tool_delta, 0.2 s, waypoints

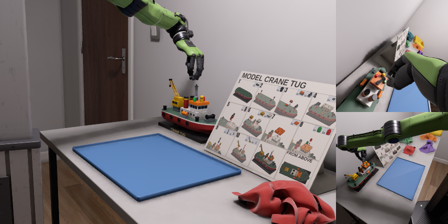R 101 170 1395, 0 100 -3, 62 -2 -79, 6, tips 16 35 125, 23 56 125, 6 57 125, -10 43 55. Base. Camera 397, 1 22 98, 100 -2 0

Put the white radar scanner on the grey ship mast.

R500500500500500500494t501510497i499496499m500495498r500499500 B521500494
